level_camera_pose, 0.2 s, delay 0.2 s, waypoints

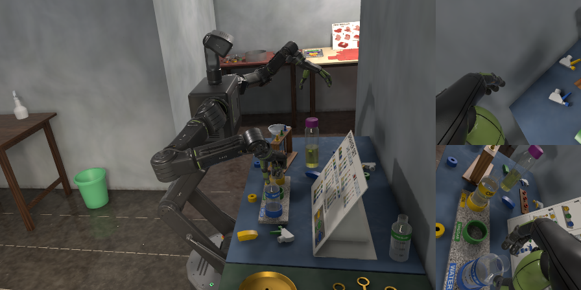R 122 666 1149, 3 100 1, 62 -3 79, 41, tips 15 19 125, 24 74 126, 6 75 125, -10 41 63, -22 40 58. L 422 524 1735, 10 99 -4, -91 11 40, 96, tips 15 21 118, 21 -115 119, 4 -115 120, -13 -116 116, -29 -113 96. Base. Camera 1642, -5 41 91, 99 11 0
R531667537503600501562497579041t500500500i500500500m500500500r500500500l500500500 L605631684510599496409511540096t500500500i500500500m500500500r500500500l500500500 B500500500

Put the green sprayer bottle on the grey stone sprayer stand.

R546651539505600501582495557040t500499499i500501500r500500502l501500501 L605631684510599496409510541096m500500499
